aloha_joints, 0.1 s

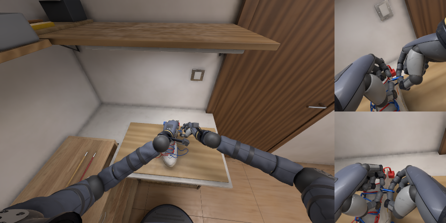R joints 44 43 -74 107 18 -36 108, 536 -38 993, 8 73 -68, 99 -15 -4, 0, tips 17 36 106, 19 53 107, 6 43 66, -10 41 60, -21 40 54. L joints 22 16 -52 107 -14 -59 61, 541 -22 1001, 38 -28 -88, -91 6 -42, 5, tips 17 -31 107, 19 -58 108, 7 -44 69, -10 -41 61, -21 -40 55. Torso joints 845. Base. Camera 132 6 1560, 71 6 -70, 8 -100 0
[0.386, 0.280, -0.906, 1.868, -0.246, -1.026, 1.070, 0.05, 0.017, -0.031, 0.107, 0.019, -0.058, 0.108, 0.007, -0.044, 0.069, -0.010, -0.041, 0.061, -0.021, -0.040, 0.055, 0.771, 0.746, -1.293, 1.859, 0.318, -0.628, 1.878, 0.00, 0.017, 0.036, 0.106, 0.019, 0.053, 0.107, 0.006, 0.043, 0.066, -0.010, 0.041, 0.060, -0.021, 0.040, 0.054, 0.845, 0.000, 0.000, 0.000]

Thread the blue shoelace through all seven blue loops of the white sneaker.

[0.386, 0.280, -0.906, 1.868, -0.246, -1.026, 1.070, 0.06, 0.018, -0.032, 0.106, 0.019, -0.061, 0.108, 0.007, -0.043, 0.072, -0.010, -0.040, 0.064, -0.021, -0.041, 0.057, 0.771, 0.746, -1.293, 1.859, 0.318, -0.628, 1.878, 0.00, 0.017, 0.038, 0.105, 0.019, 0.051, 0.106, 0.006, 0.043, 0.067, -0.010, 0.041, 0.060, -0.021, 0.040, 0.054, 0.845, 0.000, 0.000, 0.000]
